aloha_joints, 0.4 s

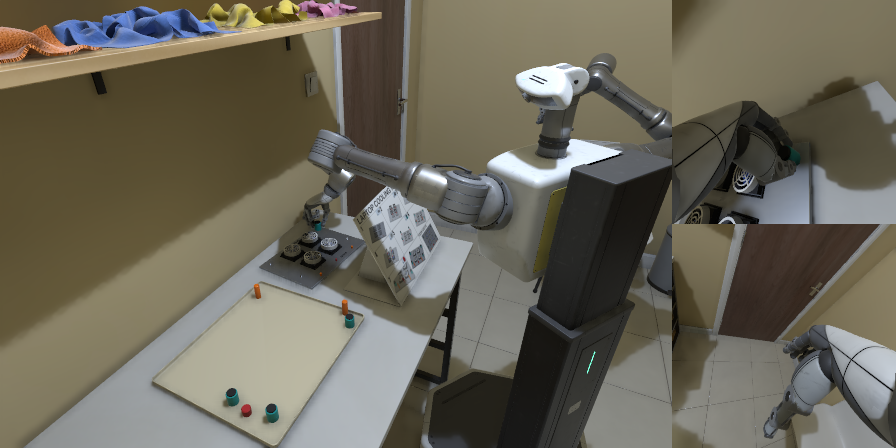R joints -14 84 52 128 90 -91 31, 426 -523 362, 0 0 -100, 100 0 0, 104, tips 9 -10 133, 25 112 135, 7 113 135, -11 113 131. L joints 90 47 -111 68 -107 65 -74, 742 315 42, 0 1 -100, -56 -83 0, 19, tips 16 -33 134, 25 -68 135, 7 -68 135, -11 -44 63. Torso joints 667. Base. Camera -539 856 819, 78 -38 -49, -46 -89 -5
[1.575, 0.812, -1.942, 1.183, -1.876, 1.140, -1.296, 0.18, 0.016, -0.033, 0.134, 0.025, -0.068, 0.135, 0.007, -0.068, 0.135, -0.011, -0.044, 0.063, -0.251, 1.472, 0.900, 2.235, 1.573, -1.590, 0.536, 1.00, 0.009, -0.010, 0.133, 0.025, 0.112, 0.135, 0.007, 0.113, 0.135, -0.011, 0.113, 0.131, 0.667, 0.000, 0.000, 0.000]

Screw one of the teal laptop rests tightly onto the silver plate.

[1.558, 1.002, -1.965, 1.316, -1.869, 0.602, -2.007, 0.04, 0.017, -0.051, 0.129, 0.024, -0.061, 0.133, 0.007, -0.062, 0.132, -0.011, -0.046, 0.060, -0.250, 1.475, 0.899, 2.232, 1.573, -1.589, 0.534, 1.00, 0.009, -0.010, 0.133, 0.025, 0.112, 0.135, 0.007, 0.113, 0.135, -0.011, 0.113, 0.131, 0.666, 0.000, 0.000, 0.000]
